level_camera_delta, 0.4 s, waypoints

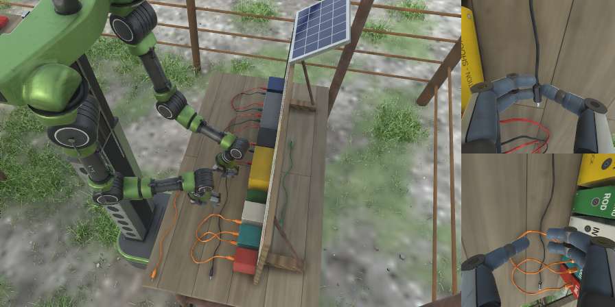R -83 1305 613, 35 94 5, 94 -35 -3, 24, tips 0 -21 130, 12 20 130, -12 20 130. L -14 1366 797, 6 100 -2, -99 6 14, 6, tips 0 11 127, 12 -12 130, -12 -12 131. Base. Camera 2248, 0 83 56, 100 0 0

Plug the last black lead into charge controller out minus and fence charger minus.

R508514534500500506501t500500500i500500500m500500500 L453499642498486488494t500494497i500506497m500508496 B500500500
